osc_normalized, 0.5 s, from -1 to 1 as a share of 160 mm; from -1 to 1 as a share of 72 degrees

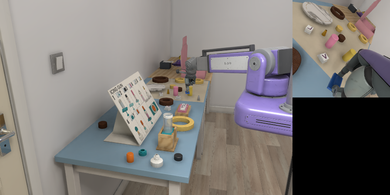R 561 -438 101, 1 -1 -100, 40 -92 1, 5, tips 15 29 122, 16 64 123, 7 33 70, -8 29 64, -17 31 56. Base. Camera -1 1124 597, 47 -83 -32, -87 -49 -2

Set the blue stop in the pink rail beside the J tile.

[-0.083, 0.361, -0.001, 0.000, -0.001, 0.524, 1.00, 0.000, 0.000, 0.000, 0.000, 0.000, 0.000, 0.000, 0.000, 0.000, 0.000, 0.000, 0.000, 0.000, 0.000, 0.000, 0.000, 0.000, 0.000]
